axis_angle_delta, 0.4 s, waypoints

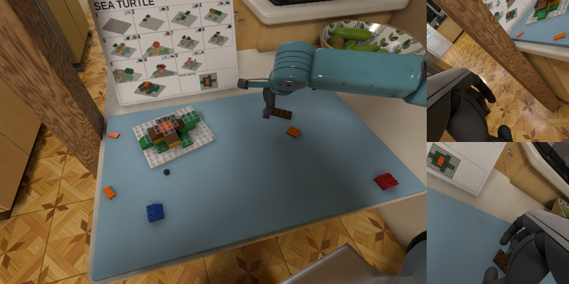R 540 -349 65, -1 1 -100, 80 -61 -1, 26, tips 16 19 106, 16 76 108, 6 43 74. L 431 381 136, 0 0 -100, -91 42 0, 26, tips 16 -18 106, 16 -76 108, 6 -44 74. Base. Head -24 52. Camera 198 -31 471, 56 -25 -79, -41 -91 0

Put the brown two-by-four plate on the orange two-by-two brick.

right position: -0.8 -4.4 -1.8; rotation: -0.03 -0.03 -1.00 7.9; thumb: 0.0 -0.1 0.0; index: 0.0 0.1 0.0; middle: 0.0 0.0 0.1
left position: 0.0 0.0 0.0; gripper: 2.7; thumb: 0.0 0.0 0.0; index: 0.0 0.0 0.0; middle: 0.0 0.0 0.0
base: 0.0 0.0 0.0
